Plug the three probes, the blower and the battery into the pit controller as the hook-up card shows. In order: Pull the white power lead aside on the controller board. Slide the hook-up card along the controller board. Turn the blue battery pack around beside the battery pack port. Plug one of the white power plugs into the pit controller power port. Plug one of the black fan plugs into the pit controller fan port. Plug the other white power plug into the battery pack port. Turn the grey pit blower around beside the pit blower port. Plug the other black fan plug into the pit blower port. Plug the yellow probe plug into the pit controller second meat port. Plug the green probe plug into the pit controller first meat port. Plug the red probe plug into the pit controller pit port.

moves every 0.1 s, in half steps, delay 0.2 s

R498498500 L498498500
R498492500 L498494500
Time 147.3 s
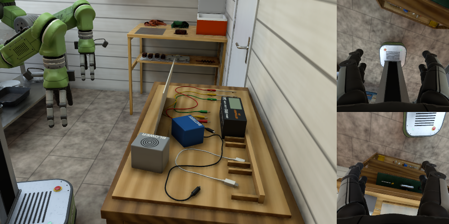C526 R419600450500600500481500598126t518426647i518574647m482574647r482426647e354565482 L415601550500600500519500402126t518574647i518426647m482426647r482574647e346558576

R498478500e500482500 L498480500e500482500
R496462501e500466500 L496462503e500466500
R496452501e500454500 L496450503e500454500
R496452503e500452500 L496450501e500452500
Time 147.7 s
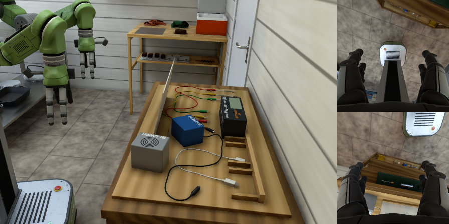C526 R419596450500600500481500598126t518426647i518574647m482574647r482426647e355562482 L415597550500600500519500402126t518574647i518426647m482426647r482574647e346555576

R498458502e500458500 L498458500e500456500
R498472500e500472500 L498474500e498468502
Le498486500
L498498500
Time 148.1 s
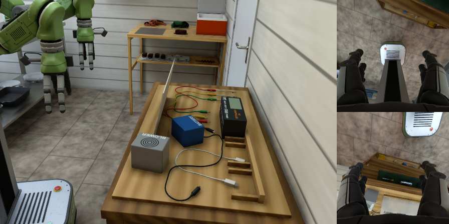C526 R419588450500600500481500598126t518426647i518574647m482574647r482426647e355553482 L415588550500600500519500402126t518574647i518426647m482426647r482574647e346546576

hold
hold
hold
hold
hold
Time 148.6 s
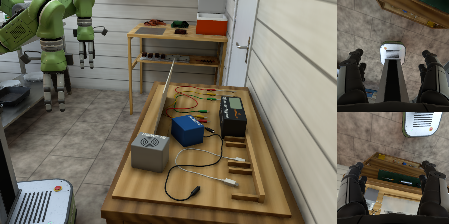C526 R419588450500600500481500598126t518426647i518574647m482574647r482426647e354553482 L415588550500600500519500402126t518574647i518426647m482426647r482574647e346546576

R500498502 L497498505
R507494505500494498500 L498500512500496500500
R519486507501488496500 L500500526502492500500
R541476514503478491500e521482493 L502500550502484500500
R562466521504466487500e533472489 L503500572504478497500e492516513
R579458525506458485500 L504502592504472497500e492520515
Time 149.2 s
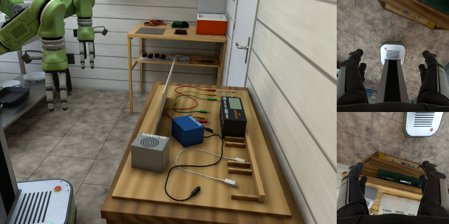C526 R422586451502600501476500597126t518426647i518574647m482574647r482426647e357551481 L415588553500600501522501403126t518574647i518426647m482426647r482574647e345545577

R587454527508454483500 L504504605506468499500e494514515
R585454526508456483500 L504502611506466501500
R574460523508460485500 L503504611506466501500
R553470516506470489500 L496502608506466499500
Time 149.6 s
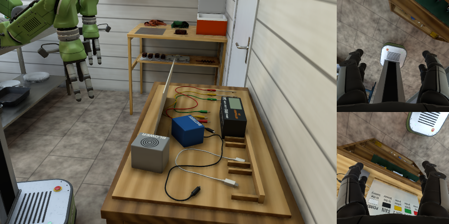C526 R439578456511599507448500586126t518426647i518574647m482574647r482426647e368546477 L417589573500600503542503409126t518574647i518426647m482426647r482574647e343548581

R532480509505482493500 L487502605508468499500
R513490506501492496500 L475500603508466501500
L465500602506466501500
L459500601506466501500
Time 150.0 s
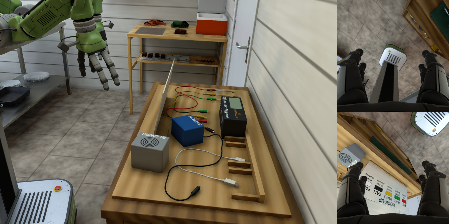C526 R450573459515598513433500574126t518426647i518574647m482574647r482426647e375544475 L415590597499600507565506424126t518574647i518426647m482426647r482574647e342549583

L454502600507466503500
R498498500 L454502598507466503500
L450502597507466503500
L443502592507466503500
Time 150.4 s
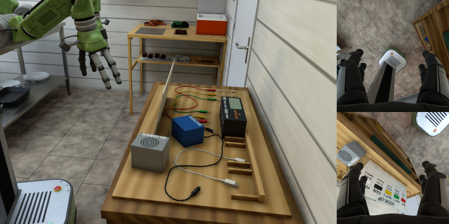C526 R449573459515598513433501574126t518426647i518574647m482574647r482426647e374544475 L407590616496599509579509440126t518574647i518426647m482426647r482574647e340548585

L434502587507466503500
L425500578507466503500
L418500571507464505500
L415500567505464505500
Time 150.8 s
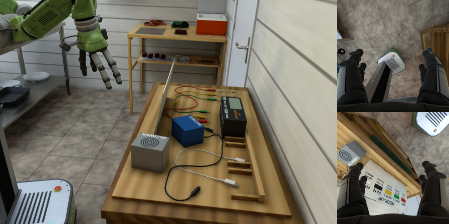C526 R450573459515598513433501574126t518426647i518574647m482574647r482426647e374544475 L395590634492599511591512461126t518574647i518426647m482426647r482574647e338549587

L415500565505466505500e493506505
L422500562505468505500
L431500553505472505500
L451500540503480504500
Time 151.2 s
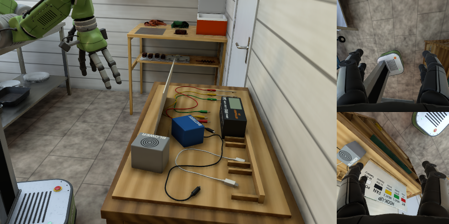C526 R450573459515598513433501574126t518426647i518574647m482574647r482426647e375544475 L378590648486598511598515486126t518574647i518426647m482426647r482574647e336550588

L498500500500500500500
L516498485
hold
hold
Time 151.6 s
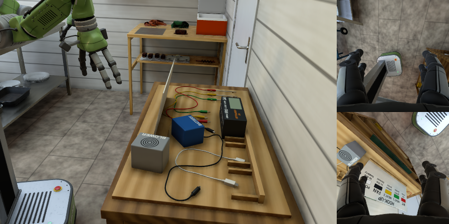C526 R450573460515598513433501574126t518426647i518574647m482574647r482426647e375544475 L373591653484598510598516494126t518574647i518426647m482426647r482574647e336549588

hold
hold
hold
hold
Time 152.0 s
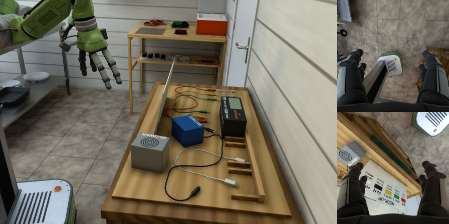C526 R450573459515598513433501574126t518426647i518574647m482574647r482426647e375544475 L373590652484598511598517493126t518574647i518426647m482426647r482574647e336549588

hold
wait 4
B505499497
B512497493
B521494489
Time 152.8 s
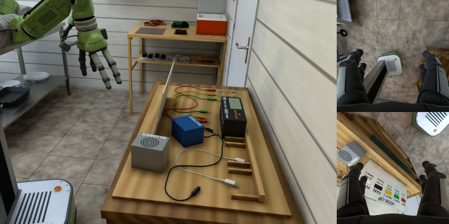C526 R450573459515598513433501574126t518426647i518574647m482574647r482426647e375544475 L373590652484598511598517493126t518574647i518426647m482426647r482574647e336549588

B529492485
B537489480
B544487476
B549486474
